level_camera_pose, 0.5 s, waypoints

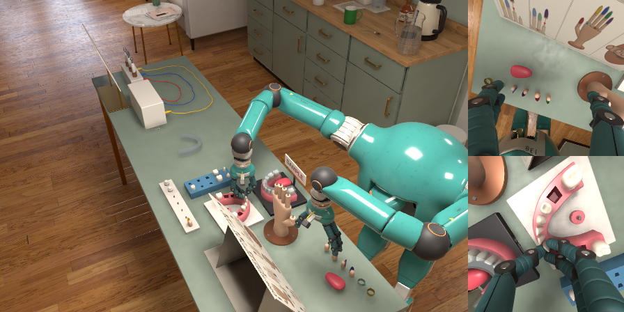R -13 1146 1188, 0 100 0, -100 0 -3, 0, tips 0 -8 145, 12 8 147, -12 3 145. L 210 1049 887, 0 100 0, -70 0 71, 126, tips 0 75 145, 12 -74 147, -12 -74 147. Base. Camera 2039, -3 63 78, 100 4 0
R497786547500600500400500497000t500500500i500500500m500500500 L553762472500600500430500571126t500500500i500500500m500500500 B500500500

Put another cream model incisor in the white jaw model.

R497786547500600500400500498000t500505498i500494498m500499500 L552762472
